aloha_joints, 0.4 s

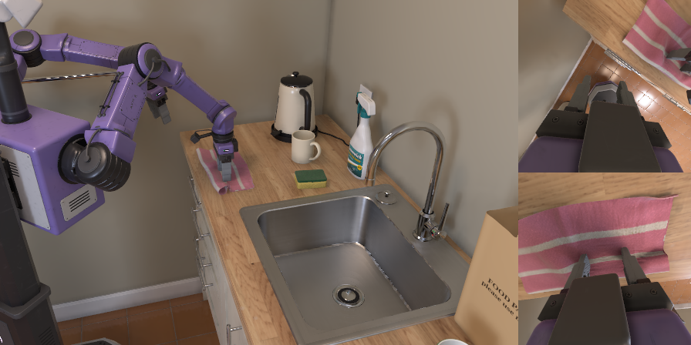R joints 134 -12 -14 95 40 -51 37, 534 -277 924, 0 0 -100, -71 -70 0, 60. L joints 121 11 67 84 88 82 -157, 543 -27 1066, 24 -9 -97, -35 -94 0, 50. Torso joints 760. Camera -614 -1031 1751, 75 41 -52, 48 -88 0
[2.103, 0.200, 1.178, 1.467, 1.533, 1.424, -2.744, 0.53, 2.336, -0.203, -0.250, 1.650, 0.697, -0.896, 0.652, 0.64, 0.760]

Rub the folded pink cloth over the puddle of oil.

[2.100, 0.197, 1.178, 1.459, 1.534, 1.425, -2.749, 0.53, 2.118, -0.207, -0.243, 1.221, 0.697, -1.119, 0.907, 0.64, 0.760]
